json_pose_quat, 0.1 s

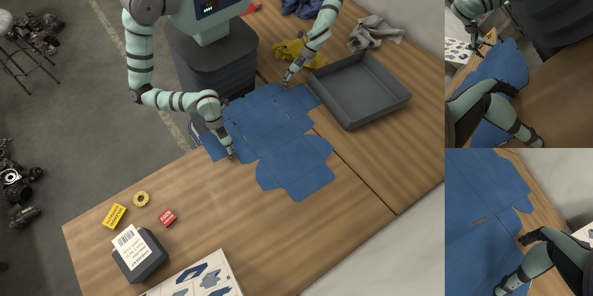R 394 -202 860, -10 -7 -99, 99 1 -11, 81, tips 13 -10 103, 18 87 105, 3 90 106. L 273 226 861, -9 9 -99, -21 97 11, 81, tips 13 10 103, 18 -89 104, 4 -90 105. Base. Camera 790 -398 1710, -41 19 -89, 53 84 -6
{"right": {"position": [0.394, -0.202, 0.860], "rotation": [0.014, -0.700, -0.712, 0.060], "gripper": 0.081, "thumb": [0.013, -0.010, 0.103], "index": [0.018, 0.087, 0.105], "middle": [0.003, 0.090, 0.106]}, "left": {"position": [0.273, 0.226, 0.861], "rotation": [0.039, 0.110, -0.992, -0.052], "gripper": 0.081, "thumb": [0.013, 0.010, 0.103], "index": [0.018, -0.089, 0.104], "middle": [0.004, -0.090, 0.105]}, "base": [0.000, 0.000, 0.000]}

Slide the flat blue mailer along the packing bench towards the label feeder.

{"right": {"position": [0.392, -0.200, 0.857], "thumb": [0.013, -0.011, 0.103], "index": [0.018, 0.088, 0.104]}, "left": {"position": [0.267, 0.216, 0.857], "rotation": [0.041, 0.128, -0.990, -0.051], "middle": [0.004, -0.089, 0.105]}}
